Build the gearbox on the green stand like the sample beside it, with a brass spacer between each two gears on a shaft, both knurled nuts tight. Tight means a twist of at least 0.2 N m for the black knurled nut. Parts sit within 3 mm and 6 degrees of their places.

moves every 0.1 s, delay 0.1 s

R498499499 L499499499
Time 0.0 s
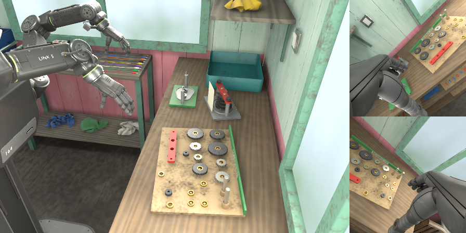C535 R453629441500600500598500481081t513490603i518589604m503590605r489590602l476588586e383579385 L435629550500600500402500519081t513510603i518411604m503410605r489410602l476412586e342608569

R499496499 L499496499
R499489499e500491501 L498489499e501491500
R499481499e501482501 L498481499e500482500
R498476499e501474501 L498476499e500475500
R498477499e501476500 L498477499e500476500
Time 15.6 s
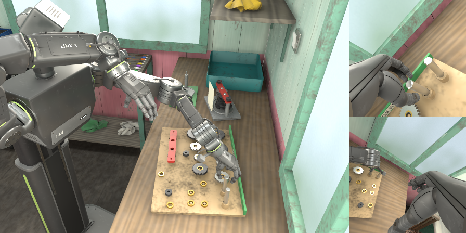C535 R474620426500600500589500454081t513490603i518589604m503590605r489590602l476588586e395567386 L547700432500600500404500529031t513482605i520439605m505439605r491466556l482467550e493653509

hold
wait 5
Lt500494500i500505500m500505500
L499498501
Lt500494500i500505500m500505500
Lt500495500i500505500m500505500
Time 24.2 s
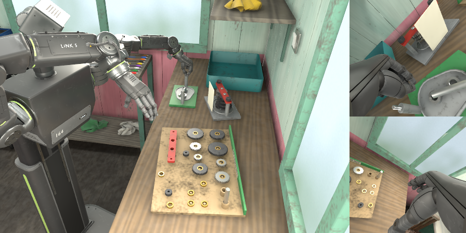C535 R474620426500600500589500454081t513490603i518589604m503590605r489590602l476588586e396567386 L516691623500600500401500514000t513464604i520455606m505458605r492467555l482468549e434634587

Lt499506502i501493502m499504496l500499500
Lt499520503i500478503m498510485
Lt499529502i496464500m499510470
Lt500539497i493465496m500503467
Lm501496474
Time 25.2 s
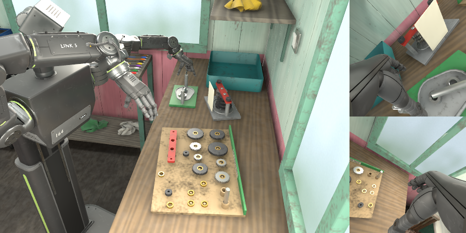C535 R474620426500600500589500454081t513490603i518589604m503590605r489590602l476588586e396567386 L516691623500600500401500514060t513510603i513411604m505464563r492466556l482467550e434634587

L497502496503502497500t500490501i500511501
L494506493507503495500t500487501i500516501
L492509489510505492500t500488500i500514500
L490512486513506490500t500489500i500514500
L489515484515507488500t500488500i500513500
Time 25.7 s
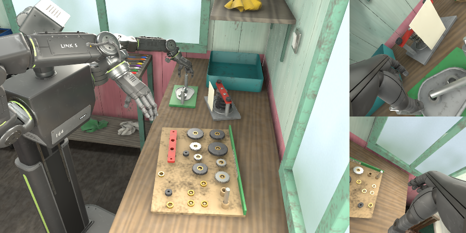C535 R474620426500600500589500454081t513490603i518589604m503590605r489590602l476588586e396567386 L515693621506600508402504518037t513496605i513429605m505464563r492466556l482467550e429634588

L489516482516508487500t500488500i500507500
L488517482517509487500t500490500i500504500
L489516482516509488500t500501500i500502500
L490515483515508488500t501495499i501510499m500500498r500500499l500500499
L491513485513506490500t500497500i500502500m500499500r499500500l500501500
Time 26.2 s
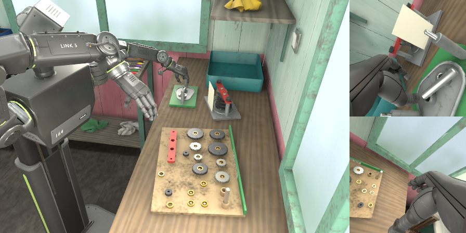C535 R474620426500600500589500454081t513490603i518589604m503590605r489590602l476588586e396567386 L512700615525593528406515531020t513484605i513440605m505464563r492466555l482467550e415636588

L493510488510505492500t500492499i500505499m500500499
L495506492507503495500t499500500i499497500m500500501l500500501
L497503495503502497500t499500500
Lr501500500
hold
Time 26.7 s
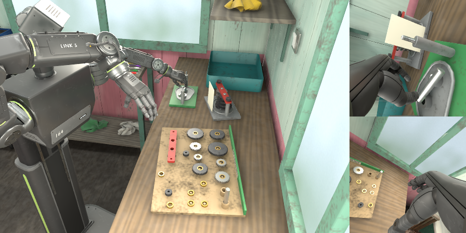C535 R474620426500600500589500454081t513490603i518589604m503590605r489590602l476588586e396567386 L510703612535586537410520538014t512480604i513442605m505464562r491467556l482467550e410639588

hold
hold
L499506500t501499500
L500514500t501494499i501504500m500500499r500500499l500500499
L500519499t501500500i500500501m501500500r499500500
L500520499t500497500i500502500m501500500
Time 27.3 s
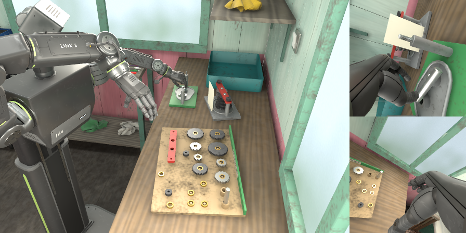C535 R474620426500600500589500454081t513490603i518589604m503590605r489590602l476588586e396567386 L510705612535586537410520538013t513478604i513442605m505464562r492467555l482467550e409641587

L500517499t499503500i499499500m500500501
L499514499t500502500l501500500
L499509499
hold
hold
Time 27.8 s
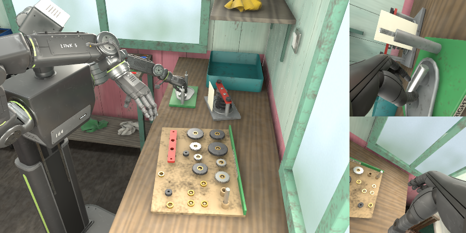C535 R474620426500600500589500454081t513490603i518589604m503590605r489590602l476588586e396567386 L511712612535586537410520538014t513479604i512442605m505464563r491467555l482467550e410647586

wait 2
Lt500496500i500504500
hold
Lt500496500i501505500
Lt500497500i501505500
Lt500497500
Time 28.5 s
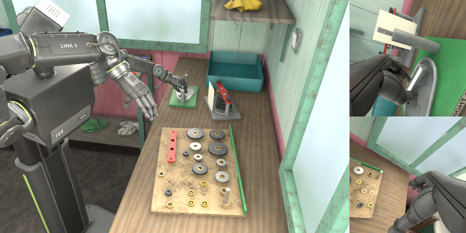C535 R474620426500600500589500454081t513490603i518589604m503590605r489590602l476588586e396567386 L511713612535586537410520538009t513476604i513446605m505464563r491467555l482467550e410648586

Lt500497500i500504500
Lt500497499i500504499
Lt501490497i502511496m500500498r500499498l500500499
Lt502482493i503518492m500500497r501500497l500500498
Lt502481493i503518492
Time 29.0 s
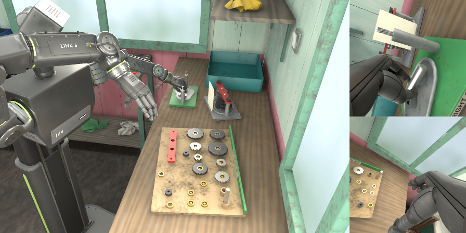C535 R474620426500600500589500454081t513490603i518589604m503590605r489590602l476588586e396567386 L511713612535586537410520538005t513474604i514450605m505464562r491466554l482467549e410648586

Lt502480492i503518492m500500497r500500498l501500498
L499498499501500500500t502480493r500500498l501499498
Lm500500497r500500498
Lt502481493m500500497r500500498l500500498
L498499500
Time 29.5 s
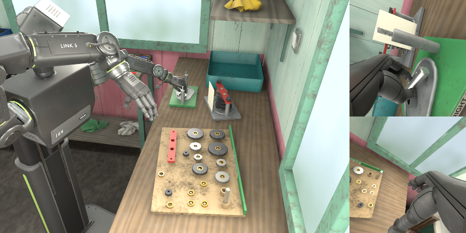C535 R474620426500600500589500454081t513490603i518589604m503590605r489590602l476588586e396567386 L511713612535586538410520538003t512473604i518451605m505463557r492466551l483466546e411647586

Lt504481493i499519492m500500497r500500498l500500498
hold
hold
L499497499t506481493m500499499r500499499l500499499
L499494499
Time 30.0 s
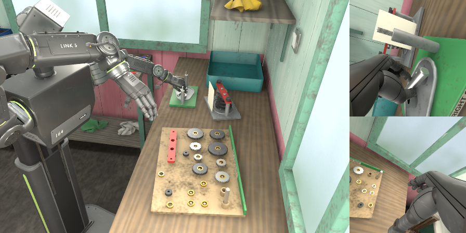C535 R474620426500600500589500454081t513490603i518589604m503590605r489590602l476588586e396567386 L510713612535586538410520538003t512473604i516451605m505463554r492466549l482466544e411647586

L499487499
L499478499
L499472500499500500500m500500499r499499499
L500469502498499499500
L500473503495496498500
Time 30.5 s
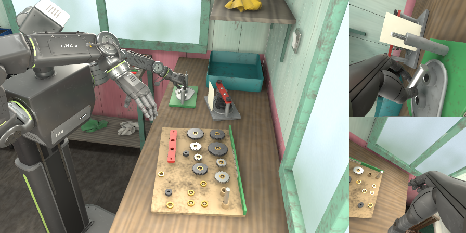C535 R474620426500600500589500454081t513490603i518589604m503590605r489590602l476588586e396567386 L511706612535586537410520538004t515473604i516451605m505462553r492465548l482465543e410643587

L500481504490493496500
L500489504486490495500
L499493504483488493500
L499495504481487493500
L499496505480486493500
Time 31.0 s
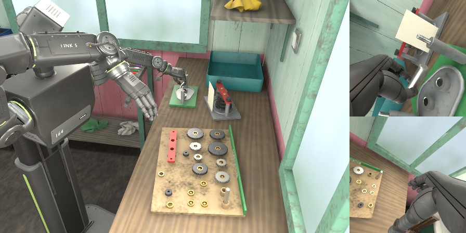C535 R474620426500600500589500454081t513490603i518589604m503590605r489590602l476588586e396567386 L511701613536589527408530524004t515473604i516451605m505462552r491465547l482465543e408642587

L499496505480486493500
L500496505481486492500
L499497505481486492500
L499497506481486492500
L499497506480486493500
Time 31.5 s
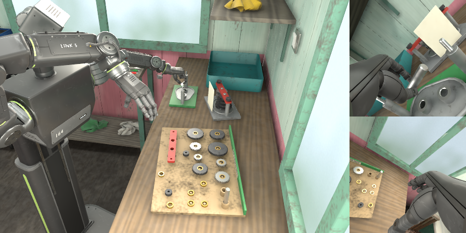C535 R474620426500600500589500454081t513490603i518589604m503590605r489590602l476588586e396567386 L511700615541590511409541499004t515473604i516451605m505462552r491465547l482465543e406646586

L499497506480486493500
L499497506481486493500
L499497506481486493500t504480492r500499499
L499498505481486493500
L499498505480486493500
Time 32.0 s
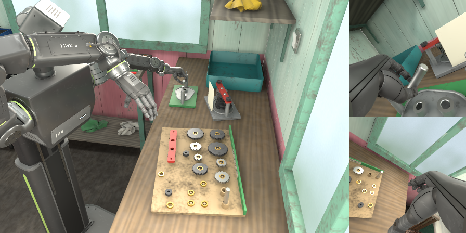C535 R474620426500600500589500454081t513490603i518589604m503590605r489590602l476588586e396567386 L512699617550586494418545466004t515473604i516451605m505462552r491464547l482465543e405649585

L499498505480486493500
L499498506480486493500
L499498506481486493500
L499498506481486492500
L499498505481486492500
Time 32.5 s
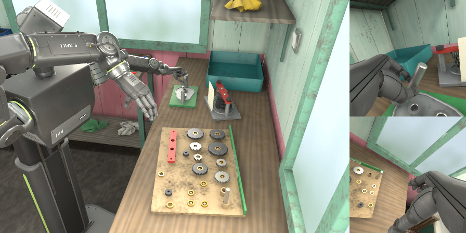C535 R474620426500600500589500454081t513490603i518589604m503590605r489590602l476588586e396567386 L512698619560578482431539439004t516473604i516451605m505462552r491464547l482465543e405650585

L499498505481486493500
L499498505481486493500
L499498505481486493500
L499499504480486493500
L499500504480487493500
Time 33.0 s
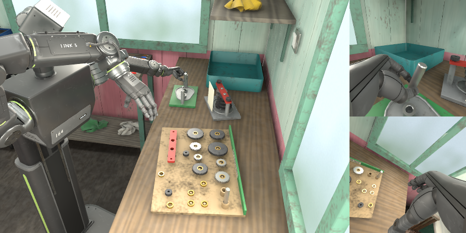C535 R474620426500600500589500454081t513490603i518589604m503590605r489590602l476588586e396567386 L513698622572565476449526418004t516473604i516450605m505462552r491464547l482465543e405650585

L499500503481487493500
L499500503482487493500e504494502
L499500503484488494500
L499501502487490495500
L499505502490493496500
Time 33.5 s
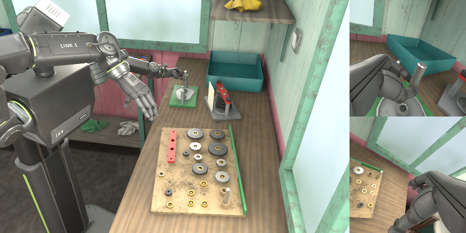C535 R474620426500600500589500454081t513490603i518589604m503590605r489590602l476588586e396567386 L513698623582551474466507406004t516473604i516450605m505462552r491464547l482465543e406649585

L499511501
L499512501
hold
hold
L499500499
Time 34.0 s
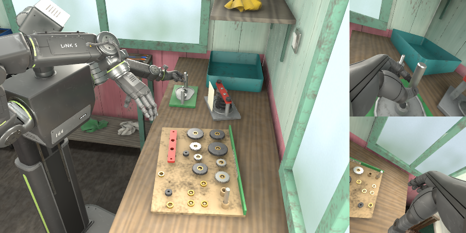C535 R474620426500600500589500454081t513490603i518589604m503590605r489590602l476588586e396567386 L513702624585547475471502404004t516473604i516450605m505462552r491464547l482465543e407652585

hold
Lt502481493i501519491
hold
L498500498502500503500
L498501497503500505500t500481493i503517493e508482506
L498502496503500505500
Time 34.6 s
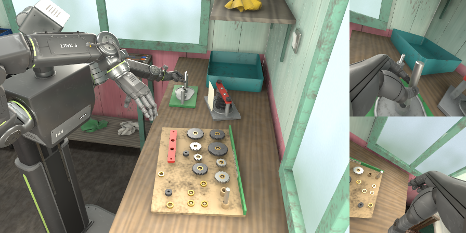C535 R474620426500600500589500454081t513490603i518589604m503590605r489590602l476588586e396567386 L513702624584548475471502404004t517473604i513451605m505463552r491464547l482465543e407652585

L498503497
L498503499
L498504500t499481493i503518492
L498504500
L499505499
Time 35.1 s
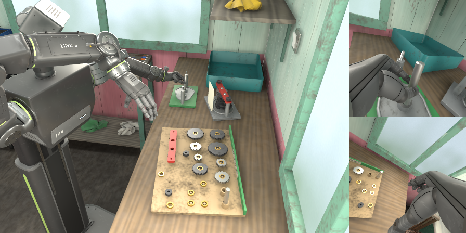C535 R474620426500600500589500454081t513490603i518589604m503590605r489590602l476588586e396567386 L513704623582552476471503404004t517473604i514451605m505463552r491464547l482465543e409648586

L499505499i499519491
L499505499t506481493i497519491
L499499499
L499499500t509479492i503516493
hold
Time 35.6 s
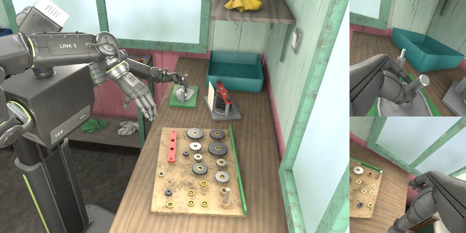C535 R474620425500600500589500454081t513490603i518589604m503590605r489590602l476588586e396567386 L513705623582552477471503404005t510475604i514452604m505463552r491464547l482465543e409650586

hold
hold
hold
L499499499500500500500
L499497499
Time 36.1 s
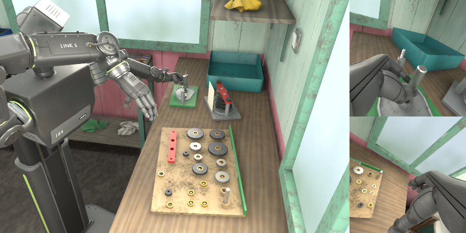C535 R474620426500600500589500454081t513490603i518589604m503590605r489590602l476588586e396567386 L513705623582552476471503404004t516474604i513451605m505463552r491464547l482465543e409650586

L499495499
L498493499t499481493
L498493499
hold
hold
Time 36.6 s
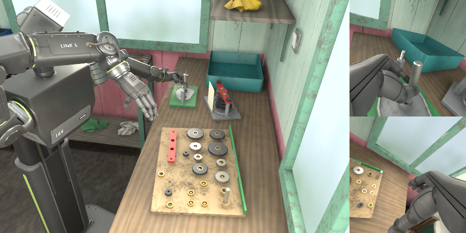C535 R474620426500600500589500454081t513490603i518589604m503590605r489590602l476588586e396567386 L513704623582552477471503404004t518473604i513451605m505463552r491464547l482465543e409648586

hold
Lt498481493i503518492
hold
hold
L499498499502500501500t503481493i495518491
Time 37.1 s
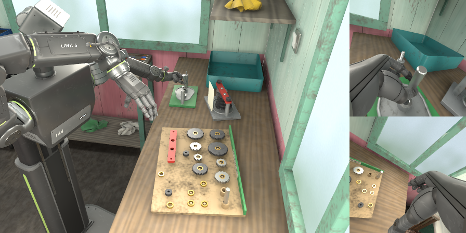C535 R474620426500600500589500454081t513490603i518589604m503590605r489590602l476588586e396567386 L513703623582552477471503404003t513473604i522452605m505463552r491464547l482465543e409648586

L500499499505500503500t509483494i494518491
L501499499506500504500t512484494
L501500499507500505500t513483493i499519491
L500500498506500504500t509480492i503517493
L499500498505500503500
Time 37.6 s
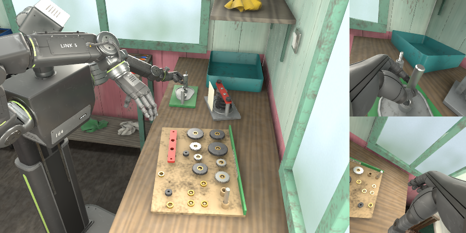C535 R474620426500600500589500454081t513490603i518589604m503590605r489590602l476588586e396567386 L513704623580556479470507405004t513473604i513451605m505463552r491464547l482465543e411644587

L499499499503500502500t501481493i501518492
hold
Lt498482493
hold
hold
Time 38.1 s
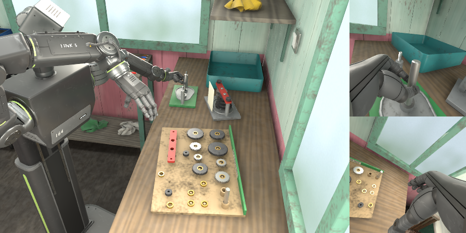C535 R474620426500600500589500454081t513490603i518589604m503590605r489590602l476588586e396567386 L513704623578560482470511405003t519472604i513451605m505463552r491464547l482465543e413641588

L501499501
L502499503t498482493
L502500503
L501500501
L500501500
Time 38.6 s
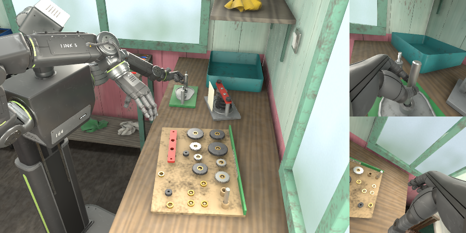C535 R474620426500600500589500454081t513490603i518589604m503590605r489590602l476588586e396567386 L514704624578560482470511405003t517472604i513450605m505463552r491464547l482465543e414642588

L499501500t498483493
L498502500
L498502499
hold
hold
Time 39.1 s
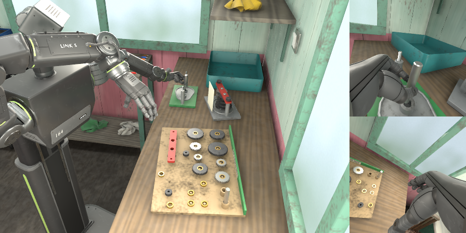C535 R474620426500600500589500454081t513490603i518589604m503590605r489590602l476588586e396567386 L514705624578560482470511405003t516472604i513451605m505463552r491464547l482465543e414643587

hold
hold
L500500499
L500500498t497482493i503519491
L500500496
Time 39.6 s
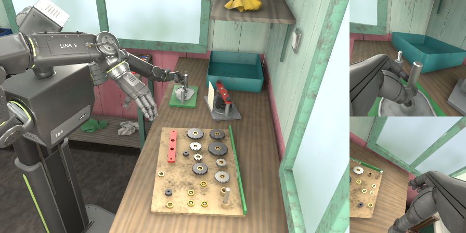C535 R474620426500600500589500454081t513490603i518589604m503590605r489590602l476588586e396567386 L514705624578560482470511405003t516472604i514451605m505463552r491464547l482465543e414643587

L499499495
L499499495
L499499496
L499499496t506483494
hold
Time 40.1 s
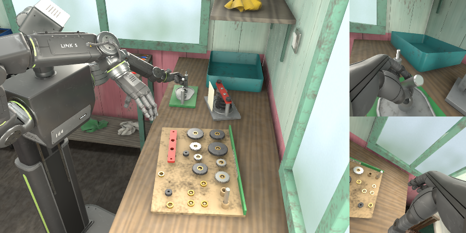C535 R474620426500600500589500454081t513490603i518589604m503590605r489590602l476588586e396567386 L514705622578560482470511405000t509464601i517462601m505462552r491464547l482465543e414642588

L498498497t505491497i499507497
hold
hold
Lt504491497
Li497505498
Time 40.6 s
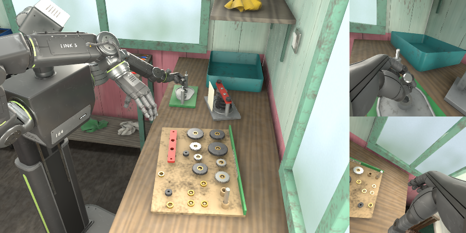C535 R474620426500600500589500454081t513490603i518589604m503590605r489590602l476588586e396567386 L514705622578560482470511405000t510461600i520464600m505462552r491464547l482465543e414641588

Lt503496501i497502499
Lt505494500i499500499
Lt507494500i500502498
Lt509493499i500504497
Lt510492498
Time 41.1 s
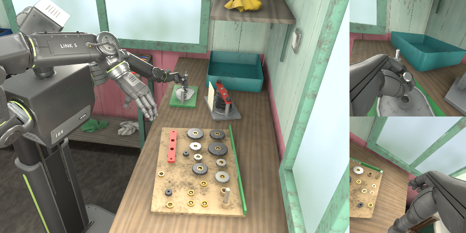C535 R474620426500600500589500454081t513490603i518589604m503590605r489590602l476588586e396567386 L514705622578560482470511405000t511460603i520460602m505462552r491464547l482465543e414641588

Lt509492497i498506497
hold
hold
hold
hold
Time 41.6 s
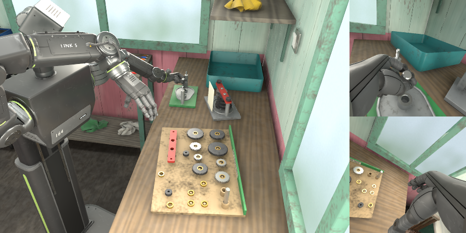C535 R474620426500600500589500454081t513490603i518589604m503590605r489590602l476588586e396567386 L514705622578560482470511405000t514458602i522459602m505462552r491464547l482465543e414641588

L499496500
L499494500
L499490499
L499487499499501500500
L499484499496502501500
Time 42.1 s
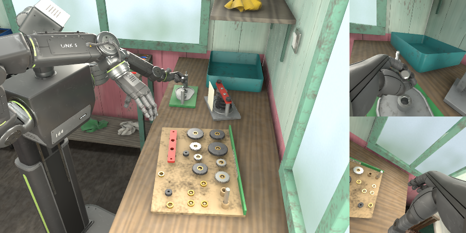C535 R474620426500600500589500454081t513490603i518589604m503590605r489590602l476588586e396567386 L514704622578560482470511405000t514458602i522459602m505462552r491464547l482465543e414640588

L499483498493503502500
L500484497490504503500e503479501
L501486497487504503500e504484501
L502489497485505504500e505489501
Re501500501 L502492497484505504500e503497500
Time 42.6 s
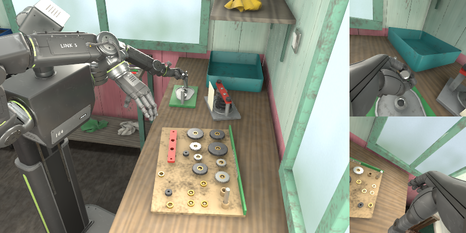C535 R474620426500600500589500454081t513490603i518589604m503590605r489590602l476588586e396567386 L515698621575560471466498406000t514458602i522459602m505462552r491464547l482465543e414633588

L502494497484506504500e502504500
L501496498484506505500e501511499
L501497498485505505500
L501498499487504504500
L501498498491503503500
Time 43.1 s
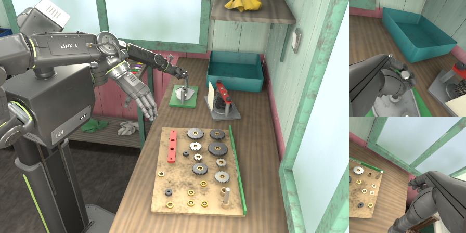C535 R474620426500600500589500454081t513490603i518589604m503590605r489590602l476588586e396567386 L516696619568556453460475412000t514458602i522459602m505462552r491464547l482465543e415635588

L500499499494503502500
hold
L499499499498501500500
hold
hold
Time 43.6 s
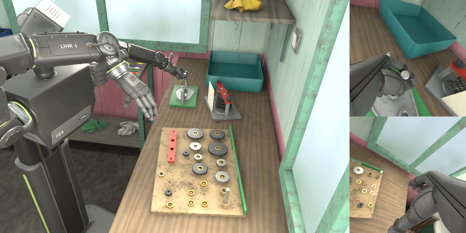C535 R474620426500600500589500454081t513490603i518589604m503590605r489590602l476588586e396567386 L516696619566553447457468415000t514458602i522459602m505462552r491464547l482465543e417637588

hold
L498499500502500501500
L498500500503500503500
L499501500505500505500
L499502499506500506500t508494497
L499502499506500506500t509494497
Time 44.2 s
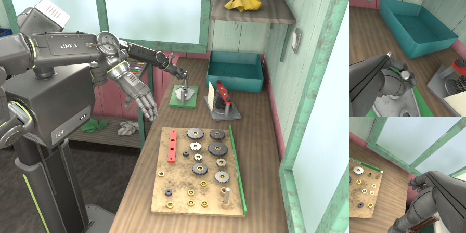C535 R474620426500600500589500454081t513490603i518589604m503590605r489590602l476588586e396567386 L516697619564557448459469414000t514458602i522459602m505462552r491464547l482465543e418635588

L499502499506500506500
L499502499506500506500t509494497
L499501499505500505500
Lt510494497
L498499499502500502500
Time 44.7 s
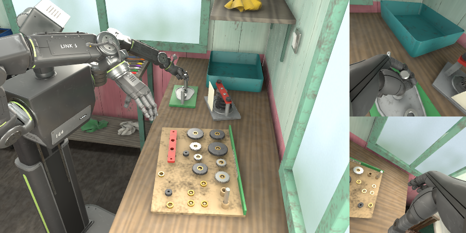C535 R474620426500600500589500454081t513490603i518589604m503590605r489590602l476588586e396567386 L516699619559566453461473412000t515457602i522459602m505462552r491464547l482465543e422628588

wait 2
L499499499
hold
L498499500
L497498500
L496499501
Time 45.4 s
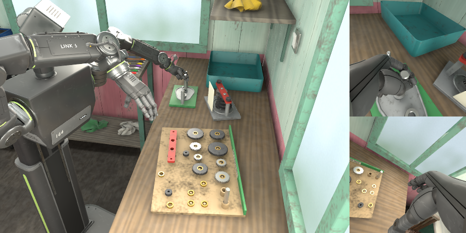C535 R474620426500600500589500454081t513490603i518589604m503590605r489590602l476588586e396567386 L516699619558567454461473412000t515457602i522459602m505462552r491464547l482465543e423627588

hold
L498501500
L498502499
L499502499
L499502499
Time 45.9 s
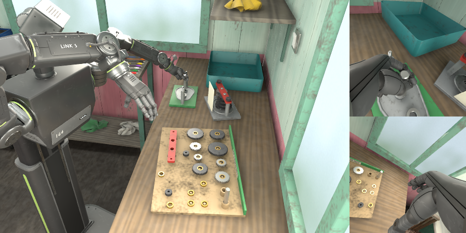C535 R474620426500600500589500454081t513490603i518589604m503590605r489590602l476588586e396567386 L515700619558567454461473412000t515457602i522459602m505462552r491464547l482465543e423628588

L499502499
L499502499
L499503499
L500503499
L500504498
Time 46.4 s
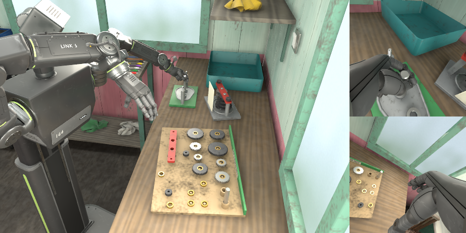C535 R474620426500600500589500454081t513490603i518589604m503590605r489590602l476588586e396567386 L515701619558567454461473412000t515457602i522459602m505462552r491464547l482465543e423629588

L500504498
L499504498
L499503499
L499502499
hold
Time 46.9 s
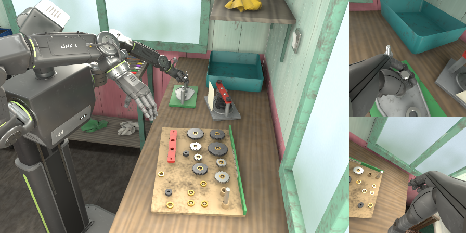C535 R474620426500600500589500454081t513490603i518589604m503590605r489590602l476588586e396567386 L516703619558567454461473412000t515457602i522459602m505462552r491464547l482465543e424630588

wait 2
Lt505497499i498503499
L498499500t499501500i501500500
Lt499502499i501499500
Lt500503499i502498500
Lt501503500i502497500
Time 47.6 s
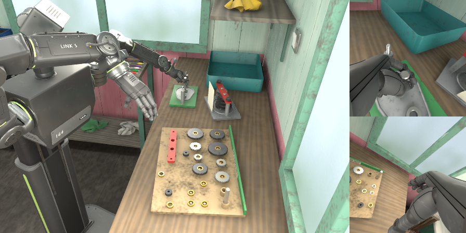C535 R474620426500600500589500454081t513490603i518589604m503590605r489590602l476588586e396567386 L516704619558567454461473412000t513458602i523458603m505462552r491464547l482465543e424630588

Lt501505501i502496501r500500501
Lt500516502i500488502m500501505l500501503
Lt499519503i496484503m500501507r500502505
Lt499516502i492486502m500501507r500501503l501502503
Li491494500m500500505r500502504l501501504
